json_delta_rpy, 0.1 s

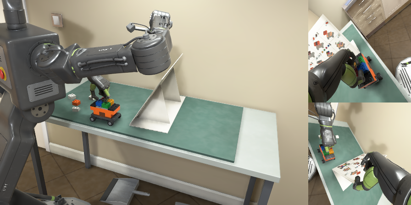R 432 -231 335, 0 0 -100, 56 83 0, 25, tips 17 19 107, 16 75 107, 7 43 74, -10 40 66, -22 39 59. L 330 -21 117, 0 0 -100, -35 94 0, 9, tips 18 -30 107, 18 -63 108, 7 -45 63, -10 -43 56, -22 -41 51. Base. Camera -330 -966 693, 66 60 -45, 69 -73 4

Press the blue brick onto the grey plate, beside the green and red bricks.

{"right": {"grip": 0.26}, "left": {"position": {"x": 0.0, "y": 0.2, "z": 0.3}, "grip": 0.12, "middle": {"middle_x": 0.0, "middle_y": 0.5, "middle_z": 2.0}, "ring": {"ring_x": 0.0, "ring_y": 1.1, "ring_z": 1.1}}}
